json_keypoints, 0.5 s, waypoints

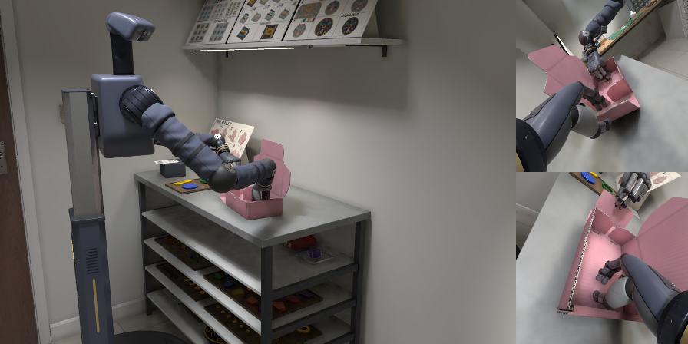R 520 -82 867, 1 0 -100, 23 97 0, 20, tips 15 29 124, 24 65 125, 7 64 125, -10 40 66, -21 39 59. L 510 185 929, 4 -34 -94, -11 93 -34, 23, tips 15 -29 124, 24 -67 125, 6 -67 125, -10 -40 65, -22 -39 58. Base. Camera -213 -1735 1457, 40 89 -23, 91 -41 0
{"right": {"points": [519.2, -81.6, 987.4, 515.4, -101.1, 867.4, 524.4, -62.3, 867.4], "thumb": [15.3, 29.4, 124.1], "index": [23.8, 64.5, 125.2], "middle": [6.7, 63.9, 125.0], "ring": [-10.0, 40.3, 65.8], "little": [-21.0, 39.1, 59.4]}, "left": {"points": [505.4, 226.2, 1042.1, 507.5, 205.5, 921.9, 512.1, 165.2, 936.7], "thumb": [15.4, -28.7, 123.6], "index": [23.6, -66.9, 125.2], "middle": [6.0, -67.1, 124.7], "ring": [-10.2, -40.2, 64.5], "little": [-21.7, -39.3, 58.3]}, "base": [0.0, 0.0, 0.000]}

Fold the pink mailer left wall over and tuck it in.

{"right": {"points": [519.2, -82.0, 975.7, 515.3, -99.7, 855.7, 523.4, -64.4, 855.7], "thumb": [13.2, 33.6, 123.4], "index": [23.7, 64.7, 126.2], "ring": [-10.0, 40.4, 65.3], "little": [-20.6, 39.0, 59.5]}, "left": {"points": [508.2, 224.6, 1032.7, 510.6, 201.8, 913.3, 514.9, 165.0, 926.9], "thumb": [15.2, -30.8, 124.0], "index": [23.6, -62.1, 125.1], "middle": [6.0, -61.9, 125.2], "ring": [-9.7, -40.1, 66.5], "little": [-21.1, -39.3, 59.4]}}
